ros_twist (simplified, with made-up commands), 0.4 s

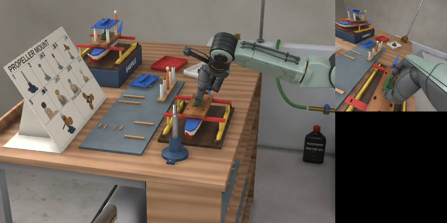R 563 -2 101, 31 6 -95, 17 -99 -1, 24, tips 20 26 149, 20 84 150, 8 54 76, -14 52 68. Base. Camera -32 1499 804, 39 -82 -42, -91 -42 -1

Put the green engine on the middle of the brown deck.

twist: {linear: {x: 0.000, y: 0.000, z: 0.000}, angular: {x: 0.00, y: 0.00, z: 0.00}}
gripper: {position: 0.027}
thumb: {thumb_x: -0.005, thumb_y: -0.043, thumb_z: 0.008}
index: {index_x: -0.005, index_y: 0.043, index_z: 0.009}
middle: {middle_x: 0.000, middle_y: 0.000, middle_z: 0.000}
ring: {ring_x: 0.000, ring_y: 0.000, ring_z: 0.000}
cmd_vel: {linear: {x: 0.000, y: 0.000}, angular: {z: 0.000}}
